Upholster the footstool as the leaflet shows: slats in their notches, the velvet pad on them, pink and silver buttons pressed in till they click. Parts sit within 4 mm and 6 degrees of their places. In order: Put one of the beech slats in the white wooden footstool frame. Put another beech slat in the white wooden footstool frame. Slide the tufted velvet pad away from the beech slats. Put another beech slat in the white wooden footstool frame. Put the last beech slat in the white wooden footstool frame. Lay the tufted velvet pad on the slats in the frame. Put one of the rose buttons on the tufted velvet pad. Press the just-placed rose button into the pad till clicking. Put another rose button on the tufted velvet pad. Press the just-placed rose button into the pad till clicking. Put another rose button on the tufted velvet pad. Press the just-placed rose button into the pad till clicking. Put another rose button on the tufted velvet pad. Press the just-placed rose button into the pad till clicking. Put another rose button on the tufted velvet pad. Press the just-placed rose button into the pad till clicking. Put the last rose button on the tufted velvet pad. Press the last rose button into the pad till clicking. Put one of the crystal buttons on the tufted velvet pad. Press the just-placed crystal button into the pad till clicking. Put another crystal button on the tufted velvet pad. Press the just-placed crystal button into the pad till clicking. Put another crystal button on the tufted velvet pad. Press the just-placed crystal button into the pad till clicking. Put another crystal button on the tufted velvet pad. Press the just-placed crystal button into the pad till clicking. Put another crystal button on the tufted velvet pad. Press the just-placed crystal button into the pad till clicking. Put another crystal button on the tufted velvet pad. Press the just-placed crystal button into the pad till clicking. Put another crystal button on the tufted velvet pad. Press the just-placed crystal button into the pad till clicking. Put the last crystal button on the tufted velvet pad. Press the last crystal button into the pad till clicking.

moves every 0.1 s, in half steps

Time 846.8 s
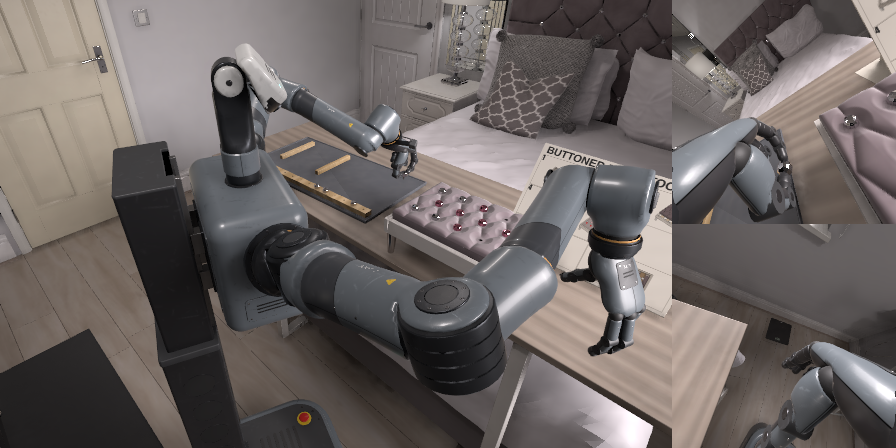C534 R599628381484590541535544417096t517487622i529602625m506607624r482607621e524581326 L543647534499600500441499419006t517470607i525439609m506456564r486458557e444586550

L582476436501528498500e577492488
L581478438501526498500e576490482
L582480436501526498500
L583486435499524497500
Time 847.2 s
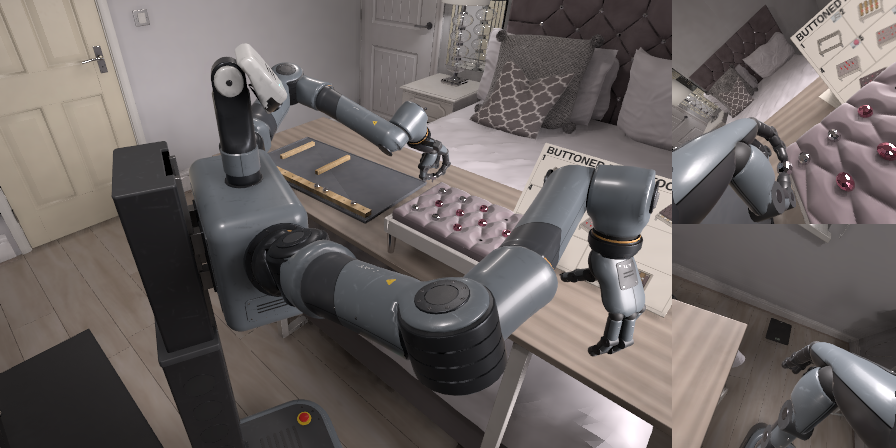C534 R599628381484590541535544417096t517487622i529602625m506607624r482607621e524581326 L561643519499600501426500433006t517470607i525439609m506456564r486458557e462585546

L583492437498524499500
L583496437500522500500
L582498436501520498500e575502458
L584498433501520498500e575502451
